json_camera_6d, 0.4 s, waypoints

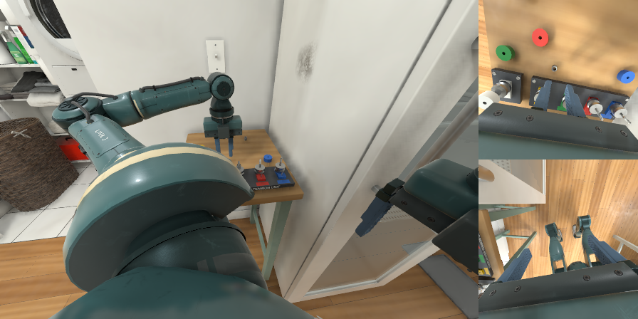R 205 129 182, 0 81 59, 43 53 -73, 110. L -49 -22 538, 1 81 59, 99 -8 11, 28. Base. Head 65 36. Camera 378, 0 -81 -59
{"right": {"position": [0.205, 0.129, 0.182], "rotation": [0.905, -0.251, 0.345, 0.426, 0.533, -0.731], "gripper": 0.110}, "left": {"position": [-0.049, -0.022, 0.538], "rotation": [-0.135, -0.581, 0.803, 0.991, -0.083, 0.106], "gripper": 0.028}, "base": [0.000, 0.000, 0.000], "head": [1.130, 0.630]}

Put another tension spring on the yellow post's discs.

{"right": {"position": [0.205, 0.128, 0.182], "rotation": [0.905, -0.251, 0.345, 0.426, 0.533, -0.731], "gripper": 0.110}, "left": {"position": [-0.064, -0.007, 0.568], "rotation": [-0.135, -0.585, 0.800, 0.991, -0.083, 0.107], "gripper": 0.028}, "base": [0.000, 0.000, 0.000], "head": [1.129, 0.630]}
